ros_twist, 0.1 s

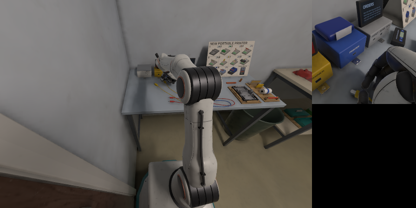R 802 27 22, 33 28 -90, 39 -91 -14, 0, tips 25 54 154, 26 81 157, 9 61 105, -14 57 94, -30 55 85. Base. Camera 21 152 562, 68 -4 -73, -5 -100 0

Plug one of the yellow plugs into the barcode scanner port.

twist: {linear: {x: -0.001, y: -0.002, z: -0.015}, angular: {x: 0.00, y: 0.00, z: 0.00}}
gripper: {position: 0.000}
thumb: {thumb_x: 0.000, thumb_y: 0.000, thumb_z: 0.000}
index: {index_x: 0.000, index_y: 0.000, index_z: 0.000}
middle: {middle_x: 0.000, middle_y: 0.000, middle_z: 0.000}
ring: {ring_x: 0.000, ring_y: 0.000, ring_z: 0.000}
little: {little_x: 0.000, little_y: 0.000, little_z: 0.000}
cmd_vel: {linear: {x: 0.000, y: 0.000}, angular: {z: 0.00}}
